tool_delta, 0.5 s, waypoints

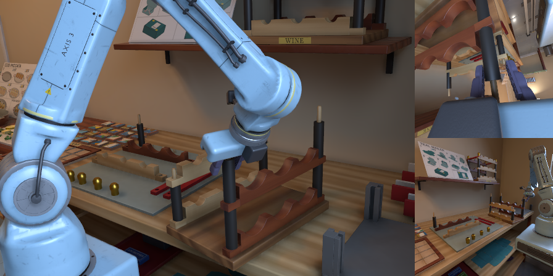R 34 279 713, -27 82 51, -88 0 -47, 35. Camera 492, -2 30 95, 100 6 0

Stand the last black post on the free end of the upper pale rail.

R427478506502501503500
